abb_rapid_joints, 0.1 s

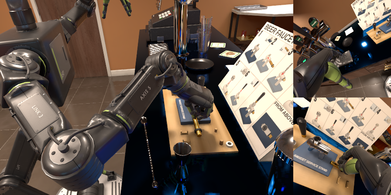R joints 64 57 -55 110 54 -80 58, 527 -261 1013, 2 12 -99, 99 -16 0, 0, tips 15 42 124, 24 53 125, 7 54 125, -10 40 65, -21 39 59. L joints 117 67 -58 127 101 -110 61, 322 260 1250, 0 0 -100, -100 0 0, 96, tips 15 12 123, 21 -106 124, 4 -106 125, -13 -107 122, -28 -104 102. Torso joints 440. Base. Camera 329 -750 1406, 8 85 -53, 99 -14 -8
T_ROB_R: MoveAbsJ [63.9,57.2,-55.2,110.5,53.6,-80.2,57.6], vmax, fine, tool0;
T_ROB_R: g_MoveTo 0.0;
T_ROB_R: Set_thumb [15.0,41.6,123.7];
T_ROB_R: Set_index [23.6,52.8,125.2];
T_ROB_R: Set_middle [6.5,54.1,125.1];
T_ROB_R: Set_ring [-10.0,40.3,64.8];
T_ROB_R: Set_little [-21.1,39.1,58.7];
T_ROB_L: MoveAbsJ [117.3,67.1,-58.3,127.0,101.2,-110.3,61.0], vmax, fine, tool0;
T_ROB_L: g_MoveTo 96.0;
T_ROB_L: Set_thumb [15.0,12.0,123.1];
T_ROB_L: Set_index [21.1,-105.7,124.2];
T_ROB_L: Set_middle [4.0,-106.2,125.3];
T_ROB_L: Set_ring [-12.6,-106.9,121.5];
T_ROB_L: Set_little [-28.2,-104.4,102.2];
Set_torso [440.0];
Set_base [0.0,0.0,0.0];

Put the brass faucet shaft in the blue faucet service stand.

T_ROB_R: MoveAbsJ [63.6,57.5,-54.9,110.4,54.2,-79.6,57.3], vmax, fine, tool0;
T_ROB_R: g_MoveTo 9.6;
T_ROB_R: Set_thumb [15.0,30.8,124.2];
T_ROB_R: Set_index [23.6,62.3,125.2];
T_ROB_R: Set_middle [6.4,63.5,125.0];
T_ROB_R: Set_ring [-10.1,40.5,66.1];
T_ROB_R: Set_little [-20.8,39.2,59.6];
Set_base [-0.2,0.0,0.0];
